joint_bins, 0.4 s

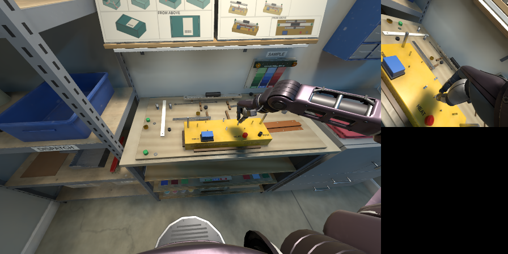R joints 110 70 -112 118 72 -54 40, 486 -236 172, 0 0 -100, 96 26 0, 0, tips 13 30 105, 14 44 106, 5 38 53, -9 36 47, -18 35 43. Torso joints 687. Base. Camera 129 -9 546, 66 -4 -75, -7 -100 0

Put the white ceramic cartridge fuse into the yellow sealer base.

122 173 131 114 153 136 59 1 128 128 128 128 128 128 128 128 128 128 128 128 128 128 128 128 128 128 128
